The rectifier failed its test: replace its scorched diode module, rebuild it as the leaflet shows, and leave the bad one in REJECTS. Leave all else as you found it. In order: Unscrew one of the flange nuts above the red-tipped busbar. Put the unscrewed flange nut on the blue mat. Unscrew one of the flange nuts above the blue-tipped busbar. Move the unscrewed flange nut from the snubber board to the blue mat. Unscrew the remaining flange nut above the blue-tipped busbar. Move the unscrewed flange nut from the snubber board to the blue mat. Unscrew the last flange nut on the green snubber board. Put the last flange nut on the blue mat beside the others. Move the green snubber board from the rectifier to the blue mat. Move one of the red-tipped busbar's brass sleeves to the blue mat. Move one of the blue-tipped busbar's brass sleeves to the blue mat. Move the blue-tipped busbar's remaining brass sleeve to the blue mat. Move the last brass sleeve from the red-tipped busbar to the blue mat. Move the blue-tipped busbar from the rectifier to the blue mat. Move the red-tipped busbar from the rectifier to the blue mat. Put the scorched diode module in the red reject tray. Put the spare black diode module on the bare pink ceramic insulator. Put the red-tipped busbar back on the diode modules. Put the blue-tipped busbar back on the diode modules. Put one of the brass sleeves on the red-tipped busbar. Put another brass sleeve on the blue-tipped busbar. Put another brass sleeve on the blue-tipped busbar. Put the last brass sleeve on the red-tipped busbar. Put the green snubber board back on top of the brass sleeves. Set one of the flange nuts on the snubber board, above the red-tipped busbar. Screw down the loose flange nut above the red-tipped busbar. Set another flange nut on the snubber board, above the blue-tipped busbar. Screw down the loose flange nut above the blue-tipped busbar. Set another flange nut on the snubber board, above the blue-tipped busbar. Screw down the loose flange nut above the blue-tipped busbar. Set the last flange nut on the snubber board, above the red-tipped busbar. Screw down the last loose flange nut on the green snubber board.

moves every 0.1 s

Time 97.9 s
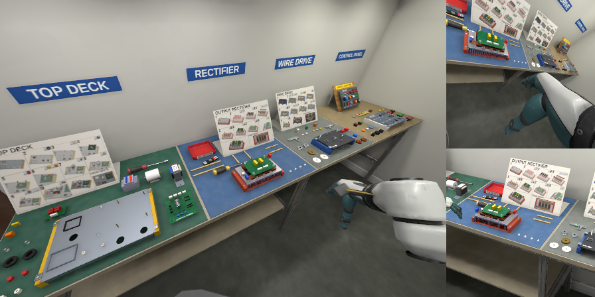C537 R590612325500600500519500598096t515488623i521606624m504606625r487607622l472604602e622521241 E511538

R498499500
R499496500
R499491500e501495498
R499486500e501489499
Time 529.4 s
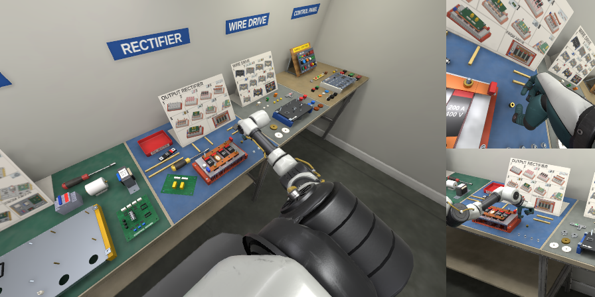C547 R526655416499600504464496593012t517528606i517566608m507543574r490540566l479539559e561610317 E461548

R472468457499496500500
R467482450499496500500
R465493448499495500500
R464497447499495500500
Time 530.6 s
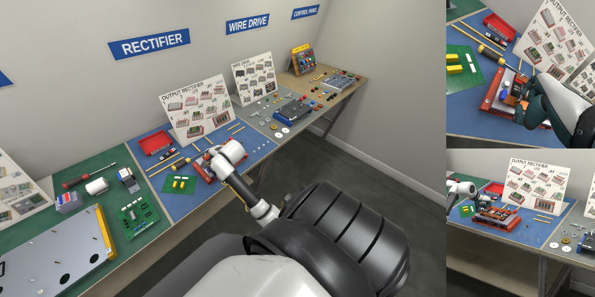C547 R493654366499600503450497586012t517528606i517566608m507543574r490540566l479539559e551631283 E461548

R500514500
hold
hold
hold
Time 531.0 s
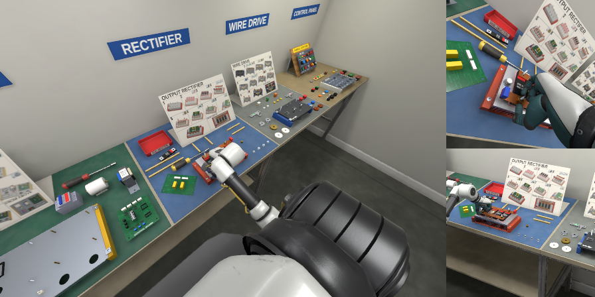C547 R493657366499600503450497586012t517528606i517566608m507543574r490540566l479539559e551631281 E461548

hold
hold
R498499500
hold
hold
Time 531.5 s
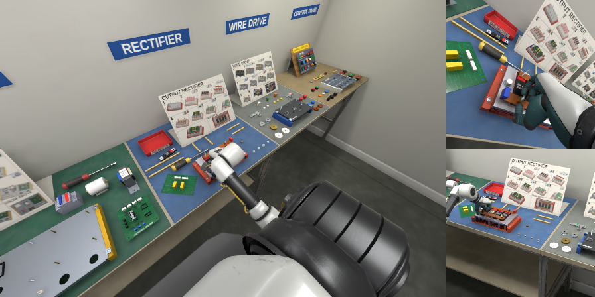C547 R493657366499600503450497586012t517528606i517566608m507543574r490540566l479539559e550631281 E461548

R499498500
hold
Rt501505500i501495500
hold
Ri501495500
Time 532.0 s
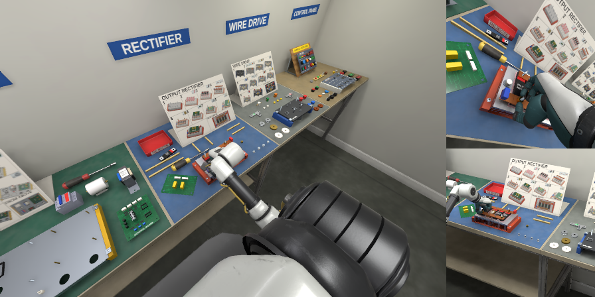C547 R493657366499600503450497586006t518532606i518562608m507543574r490540566l479539559e550631282 E461548

Rt500502500i500495500
Rt500497500i500495500
Ri501495500
Rt500500499i500499499
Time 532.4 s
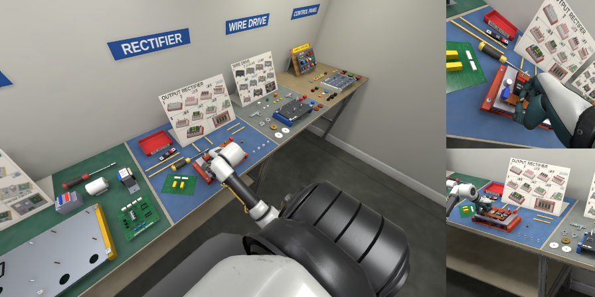C547 R493657366499600503450497586005t518530606i519557608m507543574r490540566l479539559e551631282 E461548

Rt500504499i500498498m500500499r500500499l500500499
Rt501507498i501496497m500500497r500500497l501500497
Ri501495497
R499498499t500506498i501494497m500500497r500500497l501500497
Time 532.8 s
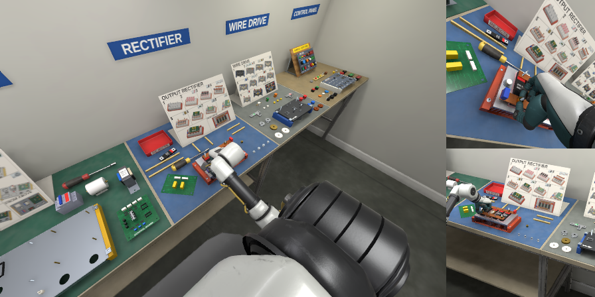C547 R493657366499600503450497586002t518533606i519557607m507543571r490540563l479539557e550631282 E461548

R499492499i501493497m500500497r500500497l500500498
R499486499m500500497l500500498
R499482500m500500497r500500497l500500498
R501481501m500500497l500501498
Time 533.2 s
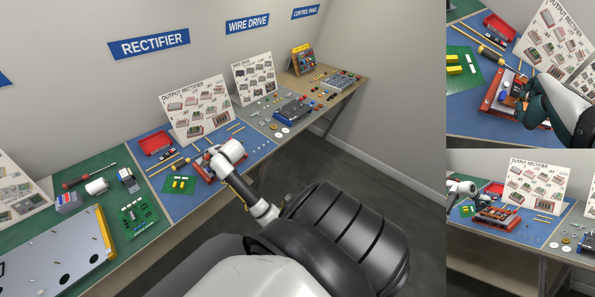C547 R493652366499600503450497586002t517533606i518557608m507543567r490540560l479540554e551631283 E461548

R507480507500501500500m500500497r500501497l500501498
R515481516500502500500
R528488530500503500500m500501498l500501498
R539496541500504500500m500501498r499501499
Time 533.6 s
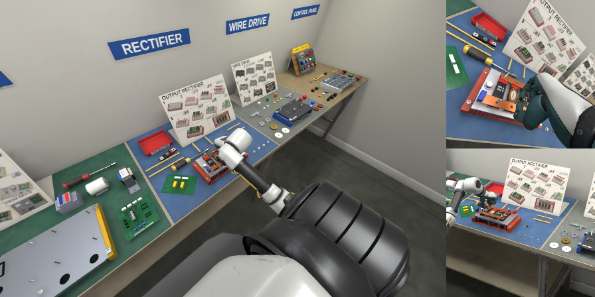C547 R501646376499600503452497588002t517533606i518557608m507544564r490541557l478541552e562624293 E461548

R544501547500505500500
R544501547500505501500
R544501547501505501500m500501499r500501499
R544501546501505500500
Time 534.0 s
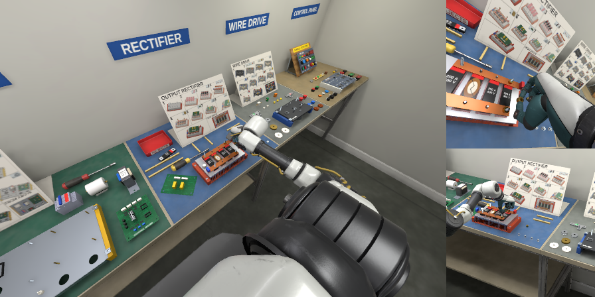C547 R520647395498600503459497591003t517533606i518557608m507545563r490542556l478541551e579607307 E461548

R544506546501505500500
R541513544501505500500
R531531533500504500500
R518547520500503499500
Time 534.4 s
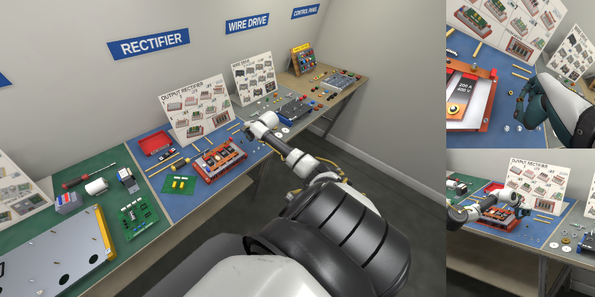C547 R535657412498600502465497593003t517533606i518557608m507545562r490542556l478541551e576604313 E461548

R507549507
R500541500
R498530497
R498519498
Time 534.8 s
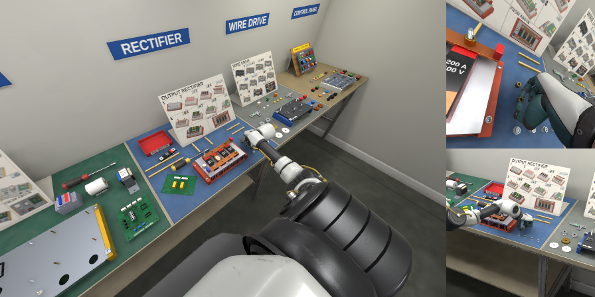C547 R536673413499600503465497594003t517533606i518557608m507545562r490542556l478541551e566611312 E461548

R499509498
hold
hold
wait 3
R500499498
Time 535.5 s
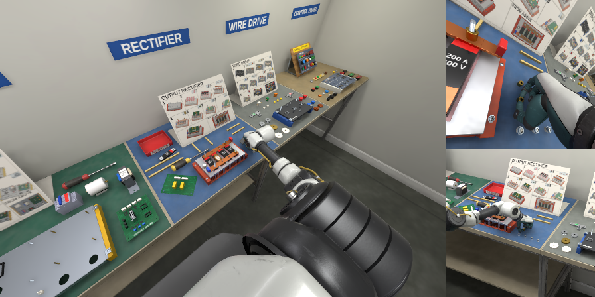C547 R536674413499600503465497594003t517533606i518557608m507545562r490542556l478541551e565612312 E461548

hold
hold
hold
Rt500503499i500497499
R499499499t500499500i500499500
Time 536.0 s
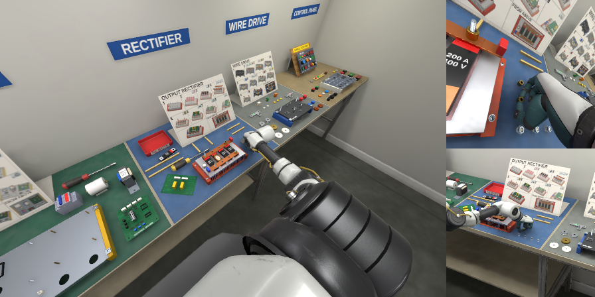C547 R536674413499600503465497594003t517533606i518557608m507545562r490542556l478541551e565612312 E461548

Rt500498501i500502500
Rt500496501i500504500
Rt500493501i499508500m500499503r500499502l500499501
Ri499507499m500499506r500497503l501497503
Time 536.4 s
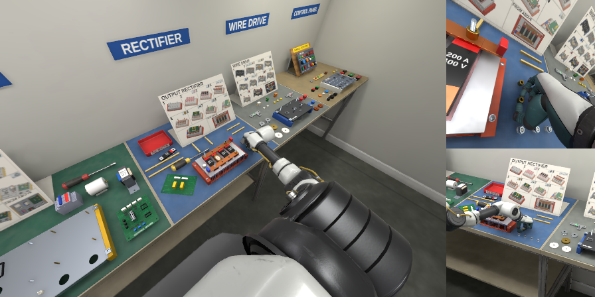C547 R536674413499600503465497594009t517529607i518562608m507545563r490542557l478541551e565612312 E461548

Rt500495500i499504499r500498506l501498505
Rt500497499m500500506r500499504
R500494499m499500506r500500503l500500502
R500486499t500502499m499499505r500500502l500500502
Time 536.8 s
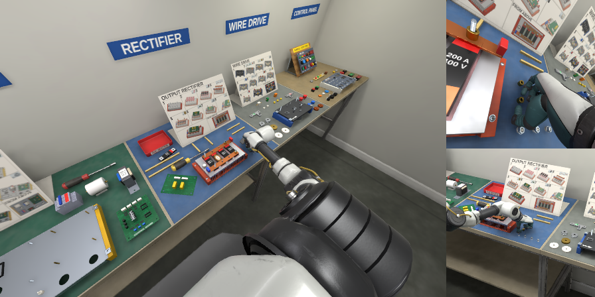C547 R536674413499600503465497594016t517524606i517566607m506544571r490540562l479539556e565612312 E461548

R496475494501502500500t500504500r500500502
R489465484500505500500r500500502l500500502
R481460473500510500500r500500502
R473459462500514500500r500500502l500500502
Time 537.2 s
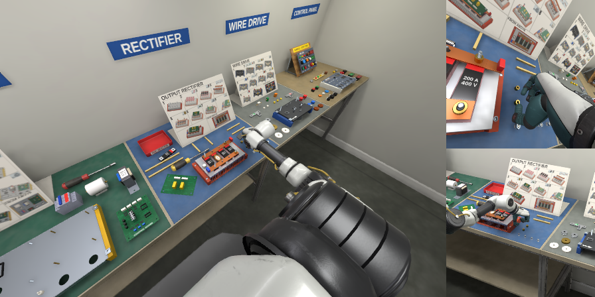C547 R532662407499600504472496596012t517528606i517566607m506543574r490540565l478539558e573610308 E461548

R468461455500517500500
R466462454500517500500
R472477462499514500500
R481501475499510500500
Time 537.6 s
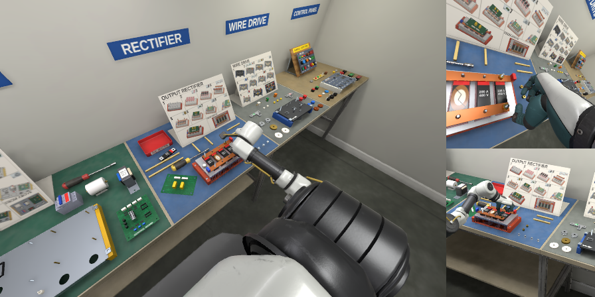C547 R520648390500600505495495600011t517529606i517566607m506543574r490540566l478539560e572616301 E461548

R489520488499505500500
R495526495
R499519499
hold
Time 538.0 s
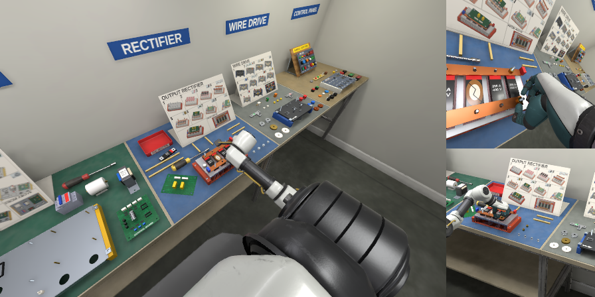C547 R518657387500600504499496600011t517529606i517566607m506543574r490540566l478539560e565622295 E461548

hold
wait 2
R499499499
Rt500504500i500495500
hold
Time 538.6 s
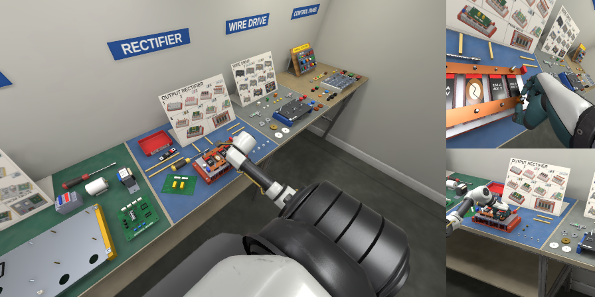C547 R518657387500600504499496600010t517529606i517565608m506543574r490540566l478539560e565622295 E461548

Ri501495500
Rt500502500i501495500
Ri501495500
Rt500502500i500495500
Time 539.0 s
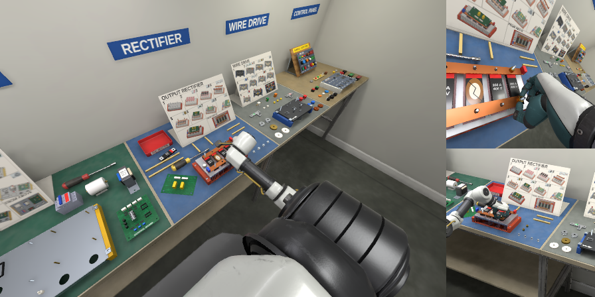C547 R518657387500600504499496600003t517533607i519559608m506543574r490540566l478539560e565622295 E461548

Rt500499499i500499499
Rt500502498i500498498m500500499r500500499l501500499
Rt501505497i501496497m501500497r500500497l501501497
hold
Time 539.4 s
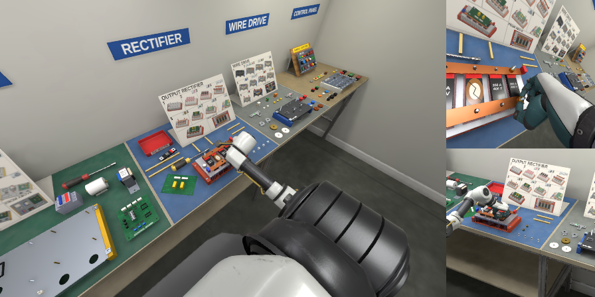C547 R518657387500600504499496600002t517533605i518558607m506543572r490540565l479539558e565622295 E461548

R499497499t501505498i501494497m500500497r500500497l501500497
R499492499i501494498m500500497r500500497l500500498
R499485500m500500497l500500498
R499482500m500500497r500500497l500500498
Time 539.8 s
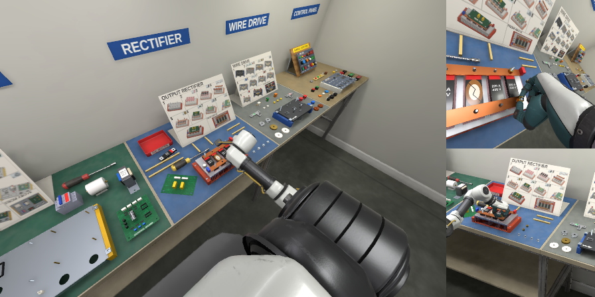C547 R518654387500600504499496600002t518534606i519558608m507543568r490540561l479540555e566621296 E461548

R500482501t500505498i501494497m500500497l500501498
R505485507500501500500m500500497r500501497l500501498
R512489516500502500500
R523504527500502500500m500501498l500501498
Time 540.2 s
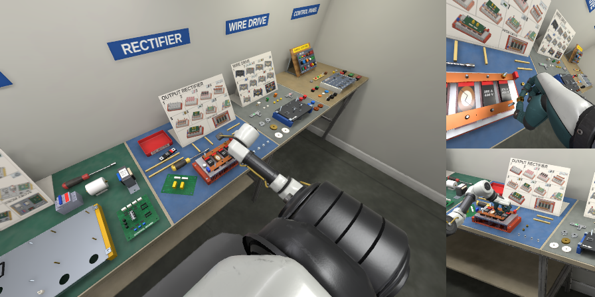C547 R521649390500600504500496600002t517534606i519558608m507543565r490541558l478541553e569617301 E461548

R531518537500503500500r500501499
R535525541500503500500
R535526542500503500500
R534525542501504500500m500501499r499501499
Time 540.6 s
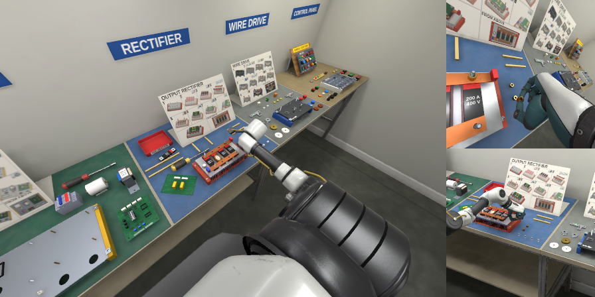C547 R534658406500600503504497600002t517534606i519558608m507544564r490541557l478541551e569613308 E461548

R533526540501504500500
R523527528
R513526515
R505522505
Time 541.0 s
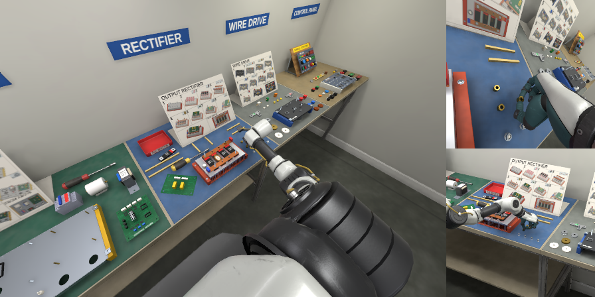C547 R544670419500600503508497600003t517534606i519558608m507545563r490542556l478541551e560612314 E461548

R501517500
R500509498
hold
hold
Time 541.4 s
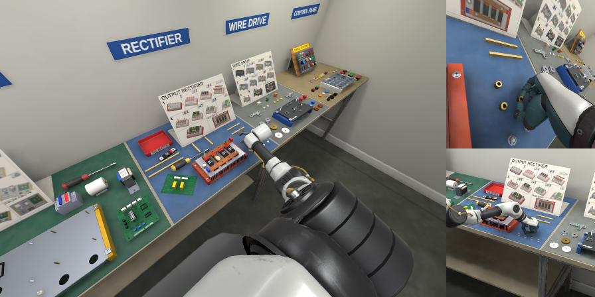C547 R545675420500600503507497600003t517534606i519558608m507545563r490542556l478541551e557613315 E461548

R499499499500501500500t501504499i501495498r500501500
Rt500501499i500498499
Rt500499500i500501500r500499500
Rt500497500i500503500r500499500
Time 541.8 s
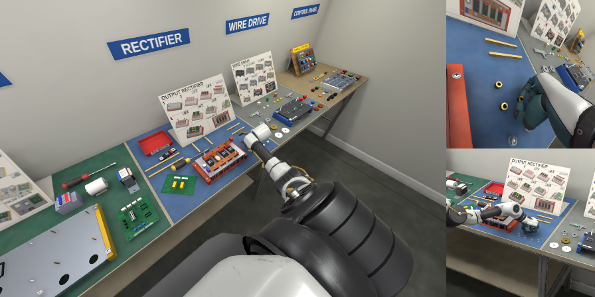C547 R545675420500600503508497600003t517534606i518559608m507545563r490542556l478541551e557613315 E461548

Rt500494501i500505500
Rt500493502i499507500m500499505r500499502l500500503
Rm500499506r500499506l500499503
Rt500496500i499502500m500500506l501498506
